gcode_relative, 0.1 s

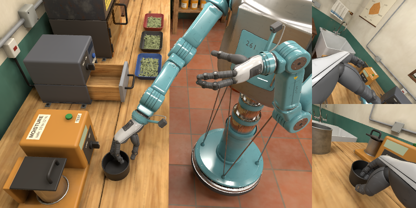R 707 -97 39, 27 31 -91, 92 -35 15, 24, tips 15 27 125, 21 67 125, 4 66 125. L 460 -3 363, 34 -93 -17, -93 -36 8, 96, tips 15 12 123, 21 -106 124, 4 -106 125. Camera 920 283 754, -47 -51 -72, -74 67 0

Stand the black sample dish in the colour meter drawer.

T1 G91 G1 X0.0 Y0.0 Z0.0 A0.0 B0.0 C0.0 S13.7
